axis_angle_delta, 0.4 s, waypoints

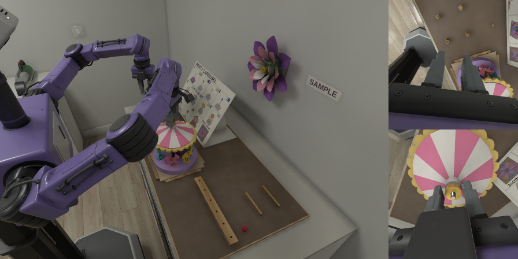R 519 -13 232, -1 0 -100, 77 64 0, 37. L 492 229 253, 0 0 -100, 84 -55 0, 30. Camera 280 -686 755, 35 70 -63, 89 -45 -1

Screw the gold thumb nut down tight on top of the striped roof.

right position: 0.0 0.0 0.0; rotation: 0.00 0.00 1.00 58.2
left position: 0.0 0.0 0.0
